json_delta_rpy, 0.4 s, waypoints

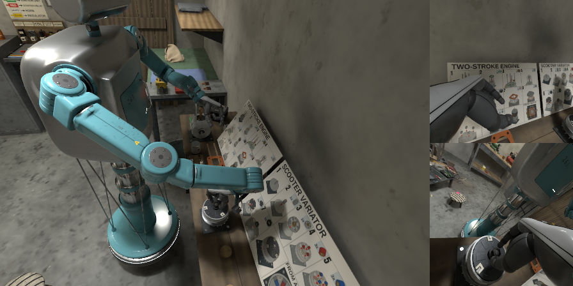R 462 -257 123, 0 0 -100, -86 51 0, 12, tips 15 28 124, 15 66 126, 6 44 74. L 432 90 231, 19 -72 -67, -97 -25 0, 15, tips 15 -26 124, 15 -69 125, 6 -44 74. Base. Camera 445 -732 836, -1 75 -66, 100 6 6

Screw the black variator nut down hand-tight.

{"right": {"position": {"x": 0.0, "y": 0.1, "z": -5.5}, "rotation": {"roll": -0.2, "pitch": 0.0, "yaw": 0.0}, "grip": 0.04, "thumb": {"thumb_x": 0.0, "thumb_y": 5.0, "thumb_z": 0.0}, "index": {"index_x": 0.0, "index_y": -6.0, "index_z": 0.0}, "middle": {"middle_x": -0.1, "middle_y": 0.2, "middle_z": 0.1}}, "left": {"position": {"x": 0.1, "y": 0.3, "z": -0.1}, "thumb": {"thumb_x": -0.2, "thumb_y": 0.0, "thumb_z": 0.0}, "index": {"index_x": -0.2, "index_y": 0.3, "index_z": 0.0}, "middle": {"middle_x": -0.1, "middle_y": 0.4, "middle_z": -0.4}}, "base": {"forward": 0.0, "left": -0.1, "turn_left": 0.0}}
